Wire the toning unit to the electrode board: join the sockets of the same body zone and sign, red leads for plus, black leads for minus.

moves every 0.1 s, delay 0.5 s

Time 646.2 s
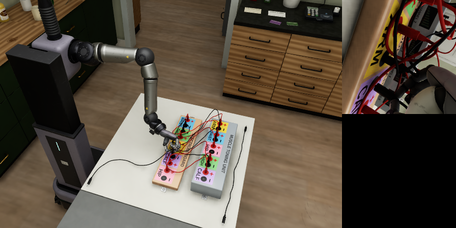C544 R501779474506550414600500507000t515530590i515548592m505537562r492534555e467690543

R499505501t501509495r500500498
R498508501t501508496i499492496m500500497r500500498
R498509500t500506497i498495498r500500498
R498510500i499497500m500500497r500500498
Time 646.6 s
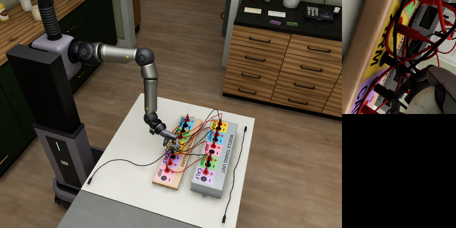C544 R501779474506550413600500507000t515531590i516546591m505537561r492534554e467690543

R499506498t501503499m500500498r500500498
R498506496t502502500i500501502m500501498r500501498
Rt502501500m500501500
R498506496t501500501i499502502m500500501r500501500
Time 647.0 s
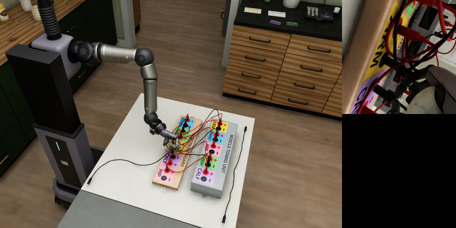C544 R501780474507550414600500507000t514532590i517543589m505537557r492534552e467690542

R498504497m500499503r500500502
R499503497
R500503497m500500503r500500502
R500503495r500500502
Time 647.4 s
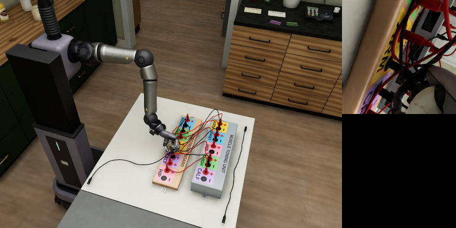C544 R501782475507550414600500508000t514533589i517542589m505537554r492534549e467691541

Ri499502503m500500502
R500502494m500500502r500499502
Rt500501500
hold
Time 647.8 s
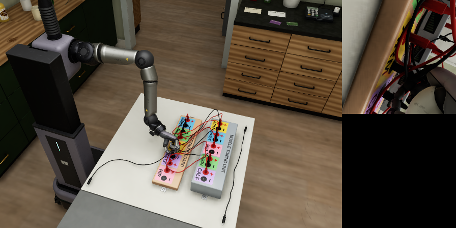C544 R501783475506550414600500508000t514532590i516543589m505536557r492535551e467692541

hold
R499500497m500500501
R499499500i499503503
R499498501t501500499i499505503r500500501
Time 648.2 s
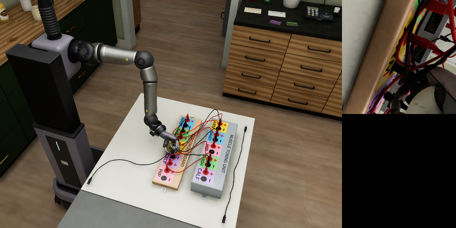C544 R501784475507550414600500508000t514531591i516543589m505536559r492534553e467692540

Rt500496500i498509503m500500501r500500502
Rt500493500i498512503m500500502
R500499499i498511502
Ri498509502
Ri499505500
hold
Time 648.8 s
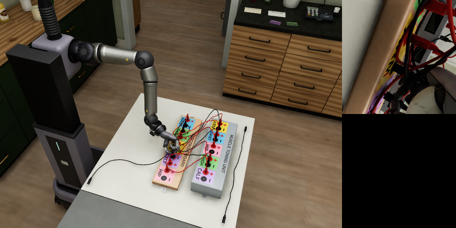C544 R501784475506550414600500507000t514531591i516543589m505536560r492534553e467692540

R500498501
R500494500501500500500
R500490499502500500500i500499500
R499488498503500500500i500498500
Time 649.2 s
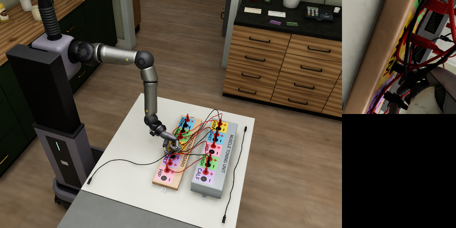C544 R501784475506550414600500507009t514525591i514555592m505536562r492534555e467692540

R499488498503500500500i500497500
R499491499
Ri500499500
hold
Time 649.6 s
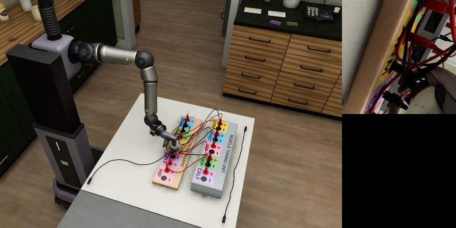C544 R501783475506550414600500507010t514524591i514558592m505536562r492534555e467692541

hold
R499499500
R498498499t500503500i500496500
Rt500504500i500495500
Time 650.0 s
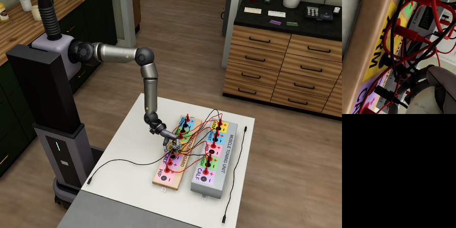C544 R501780474506553415600500508009t514524591i514555592m505536562r492534555e467689542

R499499499i500495500
Ri500495500
Rt500502500i500496500
hold
R499499501t500500499i500497499
Rt501505497i502492496m500500498r500500499
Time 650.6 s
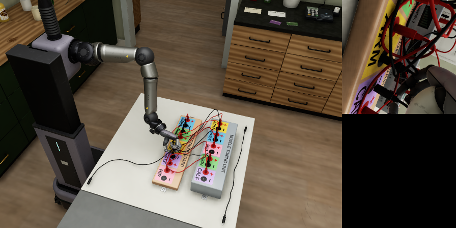C544 R501779474506553416600500507006t514526591i515552592m505536562r492534555e467689543

Rt502510494i503488493m500500497r500500497
R499500501t502513493i503488492
R499502502m500500497
R499504502t501510495i502489494r500500498
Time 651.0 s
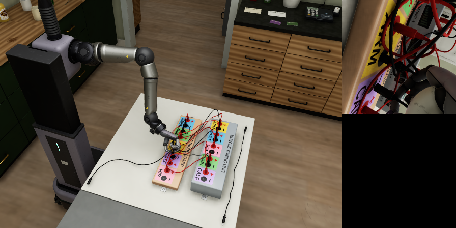C544 R501779474506553415600500507001t514529591i515548592m505536562r492534555e467689543

R499505502t501509496i502491495m500500497r500500498
R499507502t501507497i502492496r500500498
R498508501t501505498i501494497m500500497r500500498
R498510501t500503499i500495498r500500498
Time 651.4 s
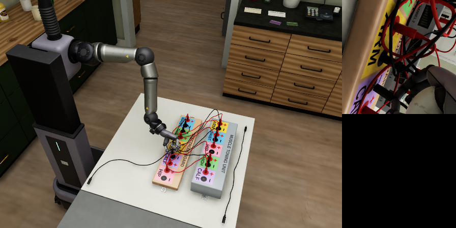C544 R501779474506553415600500507000t515530589i516545591m506536560r492534553e467689543

R496511500t500503499i499496498r500501498
R496511499t500502499i500497499m500501499r500501499
R496511499t501501500m500501501r500501501
R496510499
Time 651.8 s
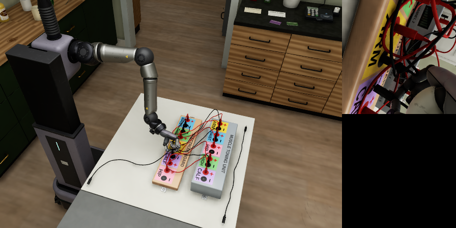C544 R501779474507552415600499508000t514530590i516545592m506536557r492534551e467689542

R495509501t501503499i501495499
R496510501t501504498i501494498m500500499r500500499
R497511501t501505498r500501498
R497511500t501504499m500500498
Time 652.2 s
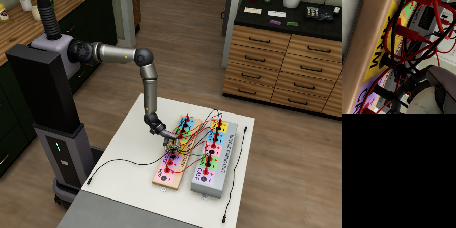C544 R501780474507553415600499508000t514530590i516546591m506537554r492535548e467690541

R497512499
hold
Rr500500499
hold
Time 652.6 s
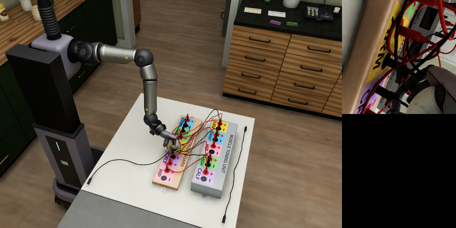C544 R501781474507552415600499508000t514531589i516546591m506537555r492535549e467690541

hold
R498506500500500501500t501503499i501495499r500500501
R499501500500500500500t501499500i500501500m500500503r500499504
R499499501t500494501i499507501m500499508r500499504
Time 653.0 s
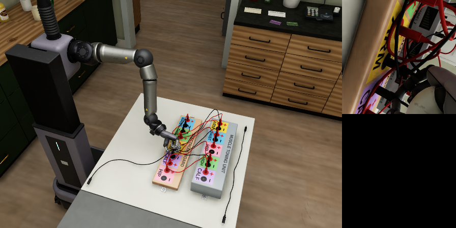C544 R501781474508552415600499508000t514531590i516546591m506537553r492536548e467691541

R499498502t500493502i499509501r500498506
R499490508t500493501i499510501r500499506e502493511
R498477514t500497500i499505500m499500503r500499504
R498461519i500501500
R495449519501501500500
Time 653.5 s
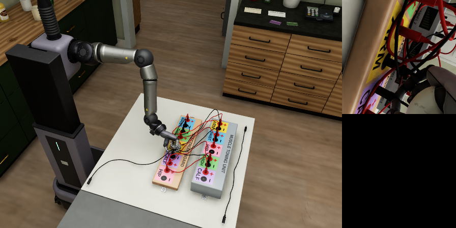C544 R501781474508552415600499508000t514531589i516546591m506537555r492535549e467690541

R486444512502503500500i500499500e494457535
R472448503503504500500e492462529
R457466492504505500500e494476513
R445485484505506499500e497491496
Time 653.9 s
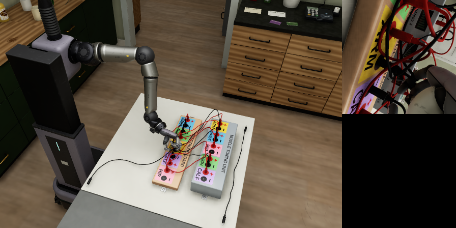C544 R501777476508552415600499508010t514524590i514556591m505536562r492534555e467688544

R439501478506506499500e501505484
R437509476506506500500e503515479
R436512475506507500500
R436513476506507500500
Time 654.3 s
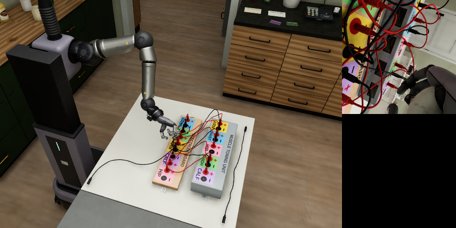C544 R496761480505554416600499506010t514524590i515555592m505536563r492534555e466675555

R436513476507507500500
R436513476507507500500
R436512476507508500500
R436513476507508499500
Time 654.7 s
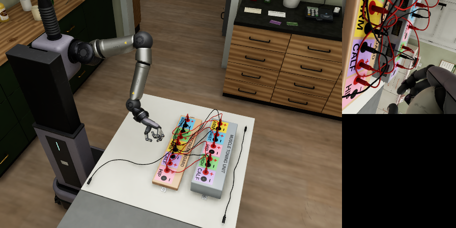C544 R477760473500559420600498499010t514524590i514555592m505536563r492534555e466674552

R436513476507508499500
R436513476506507500500
R436512476506506500500
R436512476506506500500e477544463
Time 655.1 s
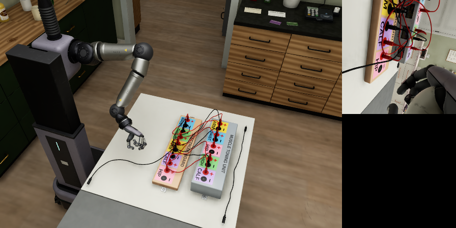C544 R456765464494565425600498491010t514524590i514555592m505536563r492534555e466683542

R437513476505506500500
R437514476505506500500
R444518479504505500500
R453522483503504500500
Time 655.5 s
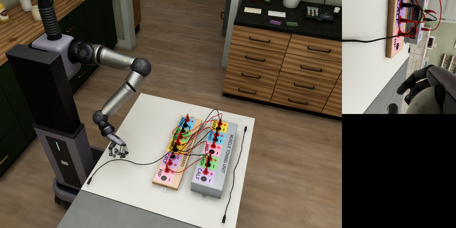C544 R435770456489571431598498482010t514524590i514555592m505536563r492534555e464696531

R469524489
R482523495
R493516499
hold
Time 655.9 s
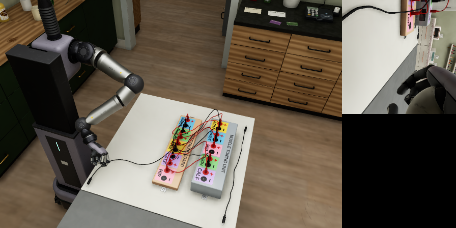C544 R415775448484575436597500476010t514524590i514555592m505536563r492534555e456710519

hold
hold
hold
R499508498
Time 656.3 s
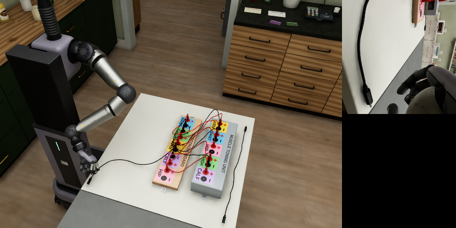C544 R405782444483577438596500473010t514524590i514555592m505536563r492534555e447720513

R499516496500499499500
R499521495
R499521496
R499518498500499500500
R499514500e494505497
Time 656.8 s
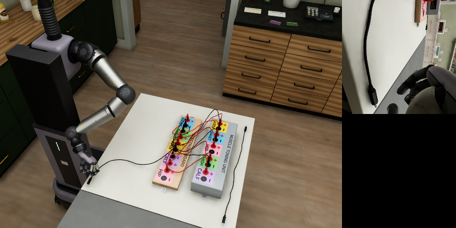C544 R405784444483577438596500473010t514524590i514555592m505536563r492534555e446721512

R499510500
R499507500
R500504501
hold
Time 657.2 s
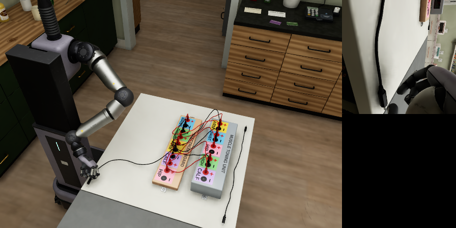C544 R405789442484577438597500474010t514524590i514555592m505536563r492534555e443724512

hold
Rt500504500i500496500
Ri500495500
Ri501495500
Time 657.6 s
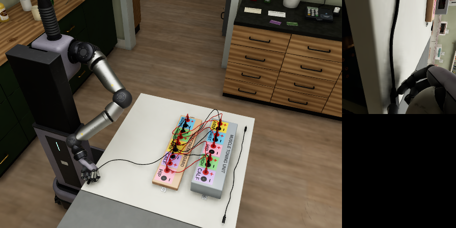C544 R404794442484577438597500475010t514524590i514555592m505536563r492534555e442726511

Ri501495500
Rt500502500i500495500
Ri500495500
Rt501501499i501496498m500501500
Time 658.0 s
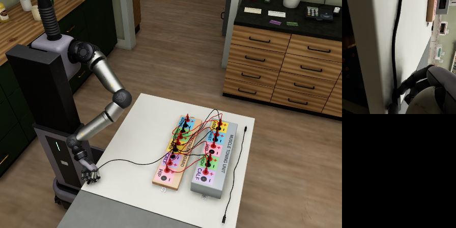C544 R405794442484577438597500475007t514525590i515554592m505536563r492534555e442726511

Rt502511493i503487492m500500498r500500498
Rt503520486i505480484m501500497
Rt503523484i505479483r500500497
Rt504524483i506477482m500500497
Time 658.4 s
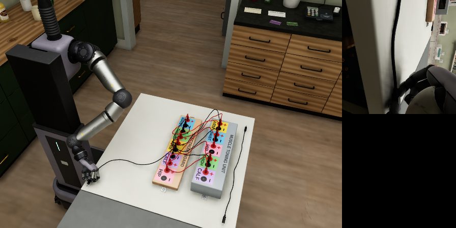C544 R405794442484577438597500475003t514528591i515550592m505536563r492534555e442726511

Rm500500497r500500498
R499500501r500500498
Rm500500497r500500498
hold
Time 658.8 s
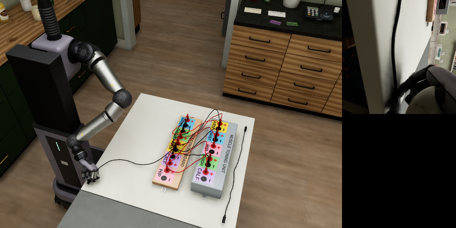C544 R405794442484577438597500475002t515528590i515548591m505536560r492534554e442726511

Rm500500497r500500498
hold
R499497501
R500489501t503524482i506477481m500501499r500501499
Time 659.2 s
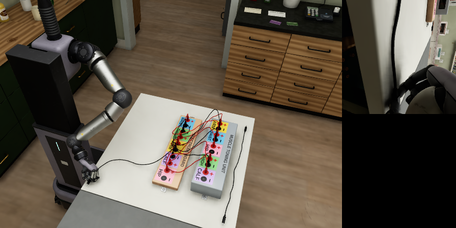C544 R405794442484577438597500475001t515529591i515549592m506536557r492534551e442726511

R502478502
R507465505t502521485i505480485m500501499r500501499
R515457510t501517488i504483488m500501498r500501498
R525453516t500513492i503487492
R533453521t500512493i503488493r500501499
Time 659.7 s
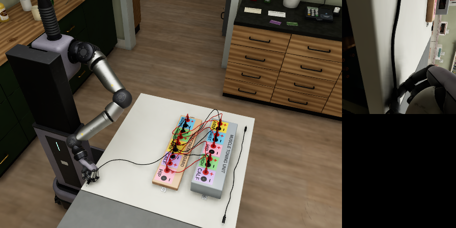C544 R405794442484577438597500475001t515529591i515548592m505536554r492534549e442726511

R538456524t500513492i503487492
R537462524t501516490i504485490m500500501
R532468521t502518488i504483488
R523477516t501514491i503486491r500501500
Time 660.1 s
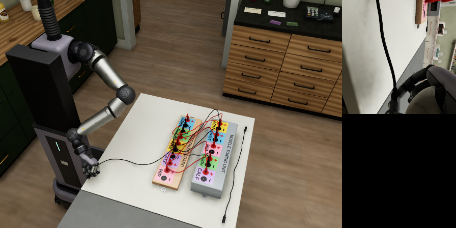C544 R408783444484577438597500475002t516528591i515548592m505538552r492535547e446721513

R513486509t501512493i503488493
hold
hold
hold
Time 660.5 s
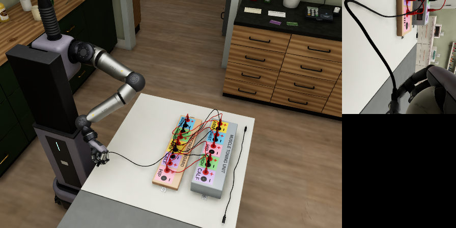C544 R420770451484577438597500475002t515528591i515548592m505538552r492536546e457709521

hold
hold
R500499502
hold
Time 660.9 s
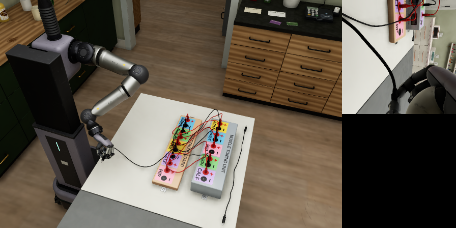C544 R424765454484577438597500475002t515528591i515548592m505538552r492537546e461702526

R500499502
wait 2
B497499500
B489497500
B477494500
B464490500
B453487500
B446486500
